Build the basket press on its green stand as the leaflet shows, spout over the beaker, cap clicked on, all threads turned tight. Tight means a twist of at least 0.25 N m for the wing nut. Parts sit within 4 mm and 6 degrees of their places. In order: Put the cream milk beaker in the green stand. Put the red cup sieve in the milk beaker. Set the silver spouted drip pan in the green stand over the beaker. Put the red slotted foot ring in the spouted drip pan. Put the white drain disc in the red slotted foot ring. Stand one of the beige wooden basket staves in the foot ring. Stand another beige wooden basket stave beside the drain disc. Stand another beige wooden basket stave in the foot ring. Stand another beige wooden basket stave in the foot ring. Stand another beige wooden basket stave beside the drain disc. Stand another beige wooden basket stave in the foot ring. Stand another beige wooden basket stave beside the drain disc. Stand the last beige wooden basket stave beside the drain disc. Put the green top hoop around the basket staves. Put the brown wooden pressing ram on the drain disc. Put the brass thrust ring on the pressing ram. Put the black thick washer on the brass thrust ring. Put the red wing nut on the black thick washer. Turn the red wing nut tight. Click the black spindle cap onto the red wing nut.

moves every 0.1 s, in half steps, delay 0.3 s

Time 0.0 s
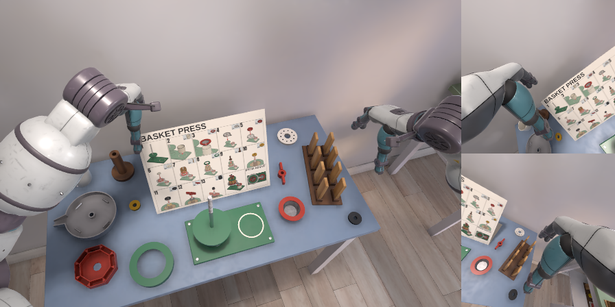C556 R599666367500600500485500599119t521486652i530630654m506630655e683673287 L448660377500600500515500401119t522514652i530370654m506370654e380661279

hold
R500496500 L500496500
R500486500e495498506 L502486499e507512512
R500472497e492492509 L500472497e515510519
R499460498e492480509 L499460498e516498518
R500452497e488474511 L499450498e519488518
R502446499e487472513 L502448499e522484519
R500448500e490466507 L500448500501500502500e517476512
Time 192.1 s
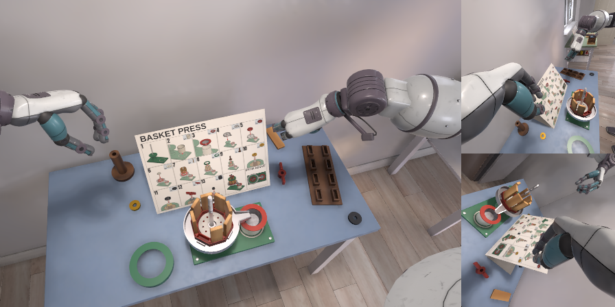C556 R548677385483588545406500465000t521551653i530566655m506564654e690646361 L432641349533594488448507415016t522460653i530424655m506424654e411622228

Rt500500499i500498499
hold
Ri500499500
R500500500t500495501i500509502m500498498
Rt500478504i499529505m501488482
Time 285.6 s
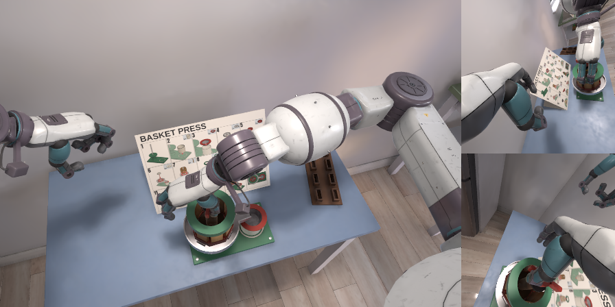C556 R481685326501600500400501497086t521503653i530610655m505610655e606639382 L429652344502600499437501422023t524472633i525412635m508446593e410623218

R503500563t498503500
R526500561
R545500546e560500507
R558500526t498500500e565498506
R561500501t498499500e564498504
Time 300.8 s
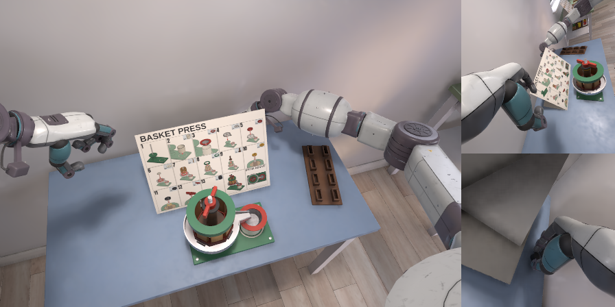C556 R512750434485598514404488476016t521536654i530574655m506571655e635676375 L429652344502600500437501422023t524472633i525412635m508446593e410623218

Rt503525492i500483494m501495496
Rt504531489i499479492m501492496
hold
Rt505528490
R502502499i499478491
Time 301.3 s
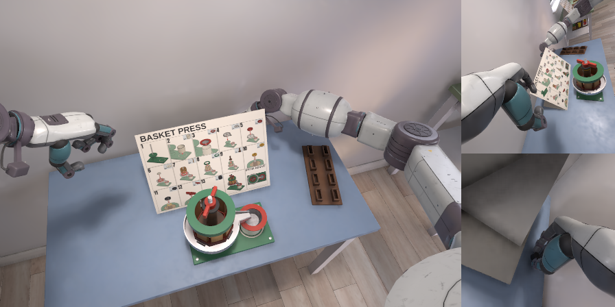C556 R512751434484598514404488476010t520540653i531573655m506566653e635676375 L429652344502600500437501422023t524472633i525412635m508446593e410623218

R503494500
R508484504
R523472507e524482502
R540468510e538476501
R558466511e552476498
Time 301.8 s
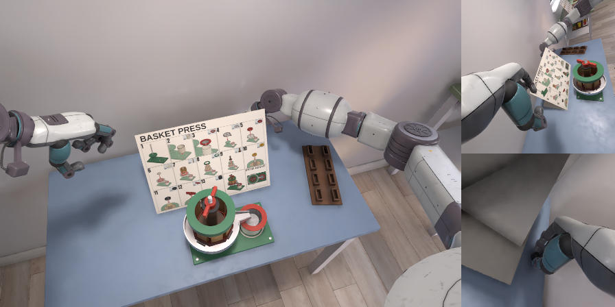C556 R512750434484598514404488476009t519540653i530574655m506565653e636676375 L429652345502600499437501422023t524472633i525412635m508446593e410623218

R573464513500500500500e564478494
R586458507t506528490e577476489
R597454502e586474484
R600448492e593470480
R597444482e592468475
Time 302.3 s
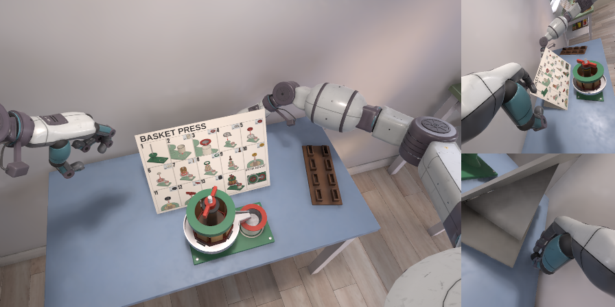C556 R526741436484598514404488476009t519540653i530574655m506565653e651669374 L429652345502600500437501422023t524472633i525412635m508446593e410623218

R588438470e592460472
R581434461
R571432448
R559424442
R543422432t507528490m500495498
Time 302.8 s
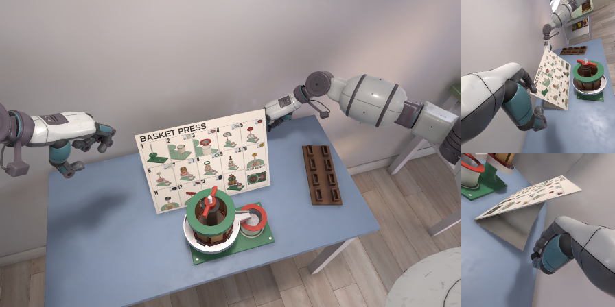C556 R551726432484598515404488476009t520540653i530574655m506565653e675660368 L429652345502600500437501422023t524472633i525412635m508446593e410623218

R530422424499502498500
R514424419e553458470
R501424416497504500500
R487426414
R476430413498504501500
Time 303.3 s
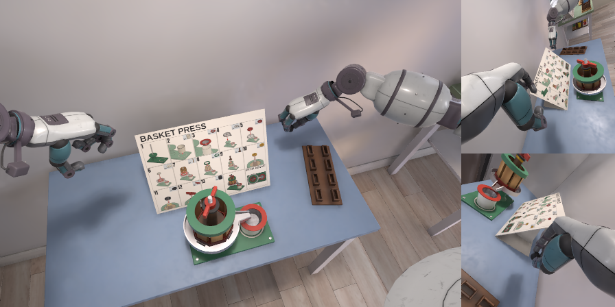C556 R563707415485598515403489477009t520540653i530574655m506564653e693650359 L429652345502600500437501422023t524472633i525412635m508446593e410623218

R464432414498506501500
R460438415498506501500
R451442416498506501500e481480515
R444444417497506500500
R438446419500506500500
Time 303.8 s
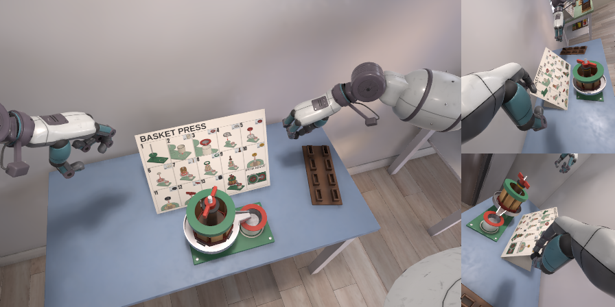C556 R558688392485598516402488482009t520540653i530574655m506564653e697644356 L429652345502600499437501422023t524472633i525412635m508446593e410623218

R434454420500504500500
R429458423498504501500e434486543
R425460424498506501500e427482546
R420464425e414482548
R417468428498504501500
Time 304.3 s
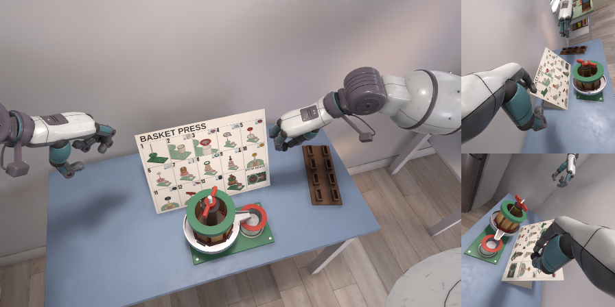C556 R543674371486598516402489487009t520540653i530574655m506564653e686640365 L429652345502600499437501422023t524472633i525412635m508446593e410623218

R414476430498504501500
R411480432
R407488435501502502500e381486538
R407496438e380484531
R409508444
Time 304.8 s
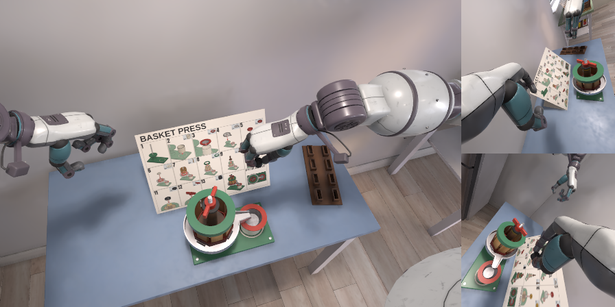C556 R521666352487598516401488492009t521540653i530574655m506564653e659637377 L429652345501600499437500422023t524472633i525412635m508446593e410623218

R417520450
R439536463
R463540478i499477491m500497499
R484526489
hold
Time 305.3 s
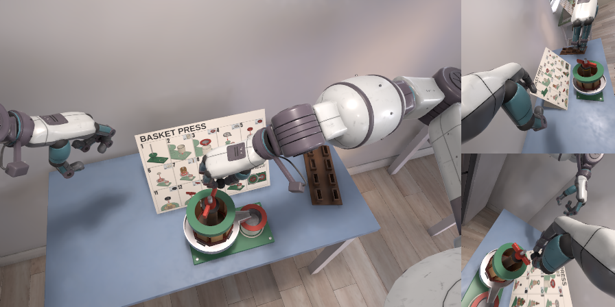C556 R498668337487598516401488492009t521540653i530574655m506564653e631637383 L429652344502600499437501422023t524472633i525412635m508446593e410623218

hold
hold
R501504502502500499500
R503506500
R503508500502500499500
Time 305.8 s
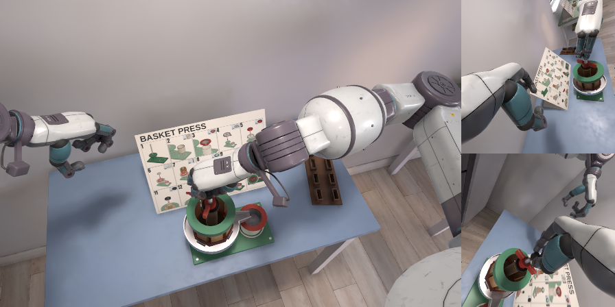C556 R495672335487598517401488492009t521540653i529574655m505564653e628639383 L429652345501600500437501422023t524472633i525412635m508446593e410623218

R503508500502500499500
R500510500
R500510500
R498512501e503500500
R500512500
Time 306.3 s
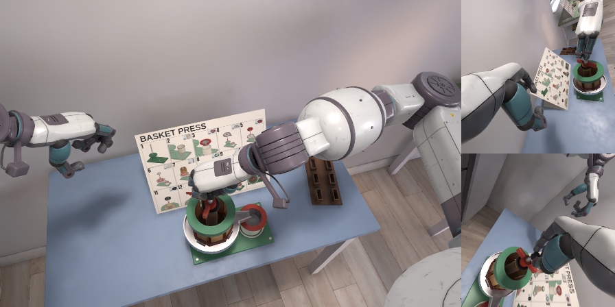C556 R496674335488598518401489492009t521540653i529574655m505564653e628640383 L429652345502600499437501422023t524472633i525412635m508446593e410623218

R500514500
R500514500
R500514500
R500514500
R501514502
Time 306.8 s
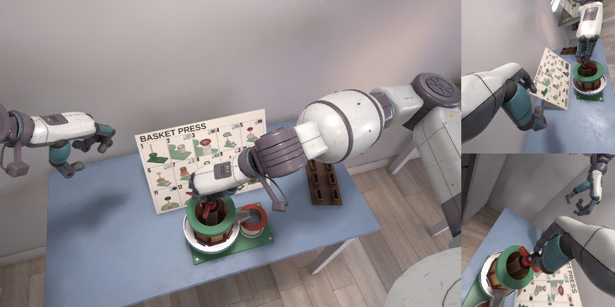C556 R496677335488598518401489492008t521540653i529574655m505564653e628641383 L429652345502600499437501422023t524472633i525412635m508446593e410623218

hold
hold
R500506500
R500502500
R500496500t506527491i500475490
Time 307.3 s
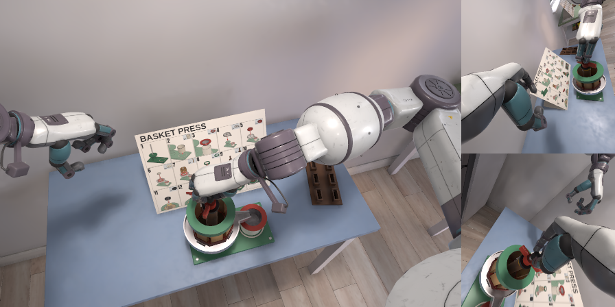C556 R496678335487597518401488492008t521541653i529574655m505564653e629642383 L429652344502600500437501422023t524472633i525412635m508446593e410623218

R500492500
hold
hold
Rt505527490m501501500
hold
Rt504521493i497481493
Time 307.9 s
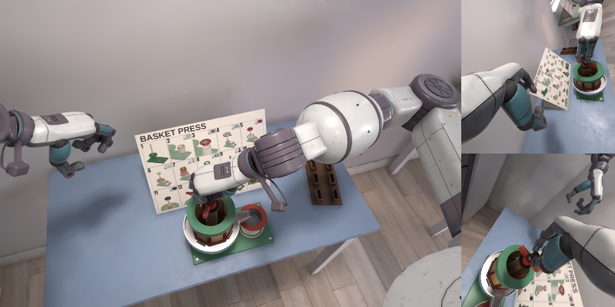C556 R495677335488598518401489492007t522540653i533574655m506562652e628641383 L429652345502600499437501422023t524472633i525412635m508446593e410623218

Rt501507498i499494498m500499500
Rt500499500i500501500
Rm499500500
Rm499501500
R502498499t501500500i500501500m499502500
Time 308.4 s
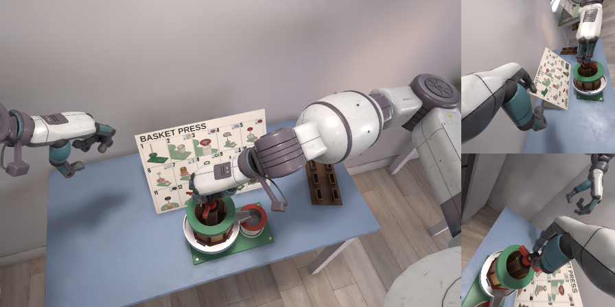C556 R495677335488598518401489492009t521539653i533575656m506562652e628641383 L429652345502600499437501422023t524472633i525412635m508446593e410623218

Rt501498500i500503500m500504500
Rt500494500i499506499m500510501
Rt500491499i498508499m500515501
Rt500491500i498509500m500518502
Rt500490500i499509500m500516501
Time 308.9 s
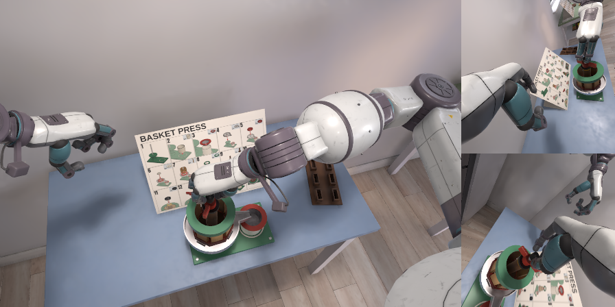C556 R496676335488598518401489492016t522536653i532578655m505567652e628641383 L429652345502600500437501422023t524472633i525412635m508446593e410623218

Rt500490500i499510500m500515501
Rt500490500i499510500m500512501
Rt500494500i499506500
Rt500498500
hold
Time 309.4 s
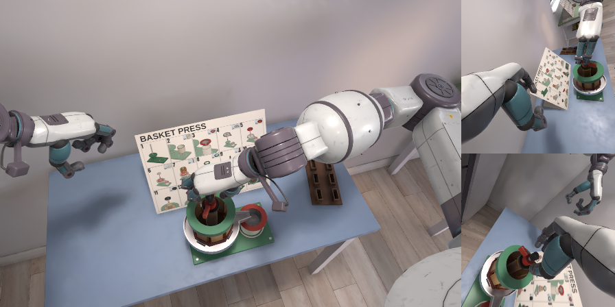C556 R496676335488598518401489492051t521521653i530594655m505592654e628641383 L429652345502600499437501422023t524472633i525412635m508446593e410623218

R500496500t500501500
R500476500
R500456500
R499452496
R500458490500498500500e493468500
R501462474500490500500
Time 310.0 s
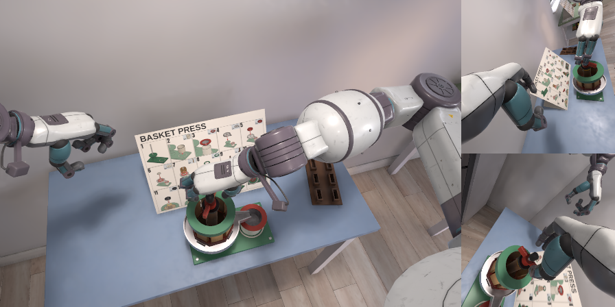C556 R496673335488598518401489492056t521520653i530596655m505595655e628638383 L429652345502600499437501422023t524472633i525412635m508446593e410623218

R501464459500482500500
R501464442500476500500
R503464428500470500500
R503466415500470500500
R505466411499476498500e462470499
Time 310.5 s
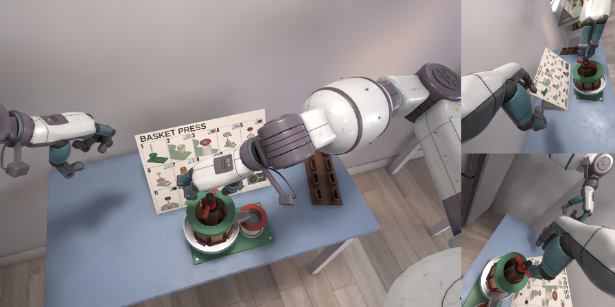C556 R496663328486597517402489483056t521520653i529596655m505595655e625632383 L429652345502600499437501422023t524472633i525412635m508446593e410623218

R506472420499484498500
R507480440499490498500
R505490466
R502496489498498501500
hold
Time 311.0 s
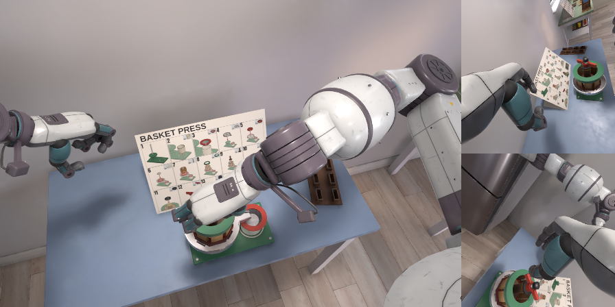C556 R497654307483597514408489463056t521520653i529596655m505595655e615625382 L429652344502600499437501422023t524472633i525412635m508446593e410623218

hold
hold
hold
hold
hold
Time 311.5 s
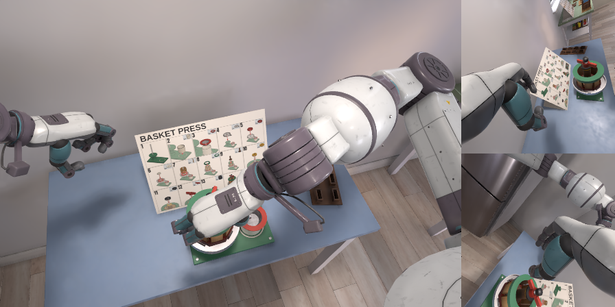C556 R497653305482597514408489462056t521520653i529596655m505595655e615625382 L429652345502600499437501422023t524472633i525412635m508446593e410623218

hold
hold
hold
hold
hold
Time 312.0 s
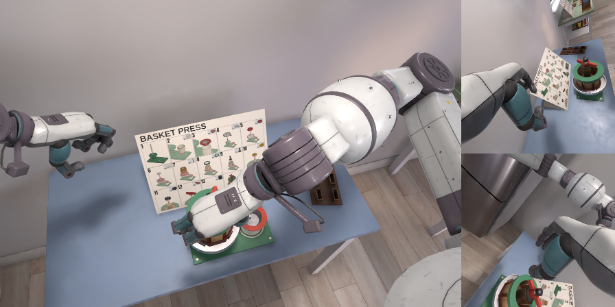C556 R497653305482598514408489462056t521520653i529596655m505595655e615625382 L429652345502600500437501422023t524472633i525412635m508446593e410623218

hold
hold
hold
hold
hold
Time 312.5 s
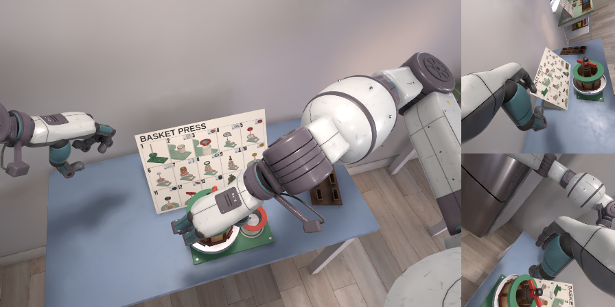C556 R497653305482598514408489462056t521520653i529596655m505595655e615625382 L429652345502600499437501422023t524472633i525412635m508446593e410623218

done
